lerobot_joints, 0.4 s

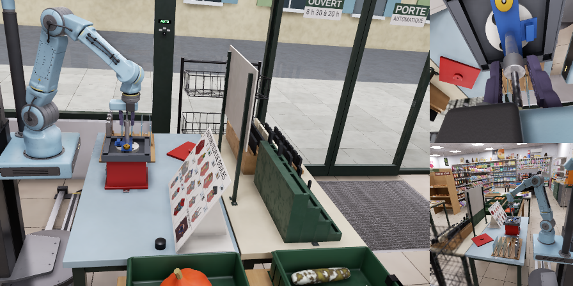R joints 26 12 -1 112 -17 64 48, 430 -185 1058, 1 0 -100, -100 4 -1, 31. Torso joints 501. Base. Camera 433 -1578 1625, 22 88 -42, 98 -20 9
{"j1.pos": 25.6, "j2.pos": 12.1, "j3.pos": -1.1, "j4.pos": 112.3, "j5.pos": -17.1, "j6.pos": 64.5, "j7.pos": 47.7, "grip.pos": 43, "t1.pos": 501.1, "forward.pos": 0.0, "left.pos": 0.0, "turn_left.pos": 0.0}

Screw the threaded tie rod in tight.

{"j1.pos": 29.9, "j2.pos": 11.0, "j3.pos": 5.3, "j4.pos": 113.9, "j5.pos": -18.5, "j6.pos": 64.2, "j7.pos": 2.7, "grip.pos": 43, "t1.pos": 501.1, "forward.pos": 0.0, "left.pos": -0.1, "turn_left.pos": 0.0}
